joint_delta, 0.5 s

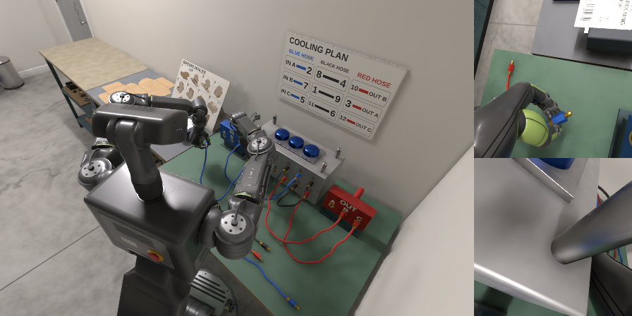R joints 91 -4 -110 42 -86 104 -22, 566 -73 76, 7 12 -99, -40 -91 -14, 9, tips 14 34 124, 23 59 125, 5 57 125, -10 43 56, -22 41 51. L joints 102 31 -111 85 -81 81 -10, 543 157 109, 28 -46 -84, 40 -74 54, 9, tips 14 -34 124, 24 -59 125, 7 -58 125, -10 -43 56, -22 -41 51. Torso joints 449. Base. Camera -246 -342 922, 66 28 -70, 41 -91 2

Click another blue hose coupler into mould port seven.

R494482498453499504484491t505531487i498485494m500485493r500500500l500500500 L499499500498500500499491t504473489i497515494m499513494r500500500l500500500 B500500500
